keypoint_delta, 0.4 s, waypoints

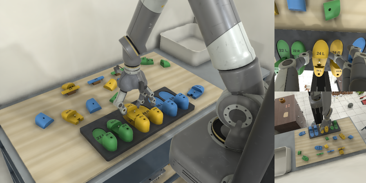R -1 698 848, 0 100 -1, 77 0 64, 46, tips 0 -36 175, 30 95 176, 0 34 178, -30 95 176. Base. Camera 781, 2 59 81, 100 -3 0

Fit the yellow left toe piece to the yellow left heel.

R500510497511500511489500493t500534488i500501500m500452477r500500500 B500500500
